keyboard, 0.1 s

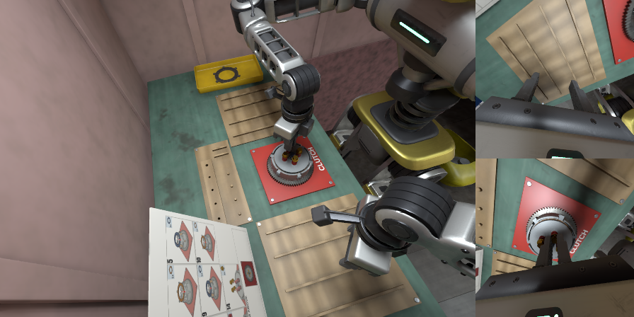R 101 508 369, 0 100 0, 62 -1 78, 11. L 178 472 89, 0 100 0, 45 0 89, 60. Base. Camera 599, -8 84 54, 100 9 0

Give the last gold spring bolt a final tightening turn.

R> e12 x11
